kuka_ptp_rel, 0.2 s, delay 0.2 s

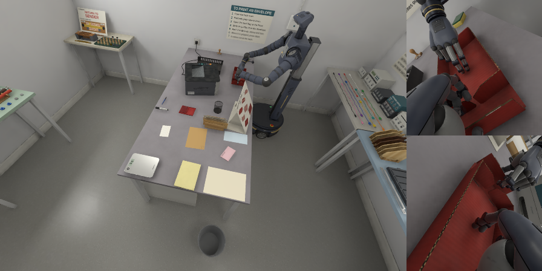R joints 33 31 -52 93 62 -55 -53, 513 -70 17, 27 -1 -96, 6 100 1, 88, tips 15 -5 124, 24 97 126, 7 99 125, -9 41 66, -21 39 60. L joints 46 39 -61 80 98 -63 -69, 511 138 37, 0 -9 -100, 2 100 -9, 27, tips 15 -18 106, 16 -77 108, 6 -44 75, -10 -40 66, -21 -39 60. Torso joints 709. Base. Camera 623 1928 1189, 8 -61 -78, -98 -21 6

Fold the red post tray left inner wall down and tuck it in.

R: GRIP(90.2)
L: PTP_REL {A1 -0.07, A2 -0.83, A3 -0.28, A4 0.09, A5 -0.75, A6 0.50, A7 0.85}
L: GRIP(28.8)
L: SET_thumb({thumb_x -0.1, thumb_y 1.3, thumb_z 0.1})
